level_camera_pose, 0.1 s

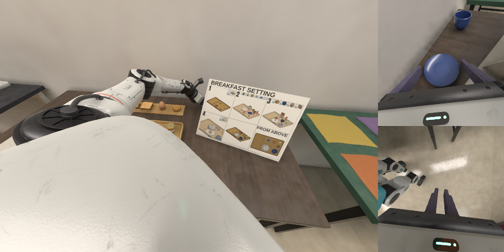R 406 360 -271, 0 100 -1, 88 0 -47, 18. L 139 523 722, 66 68 32, 44 0 -90, 128. Base. Head 54 46. Camera 1369, 0 72 70, 100 0 0
R601590182500600499588500453018 L535631430566568532544500410128 B500500500 E500500

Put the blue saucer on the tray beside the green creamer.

L536632431566568532544500410128
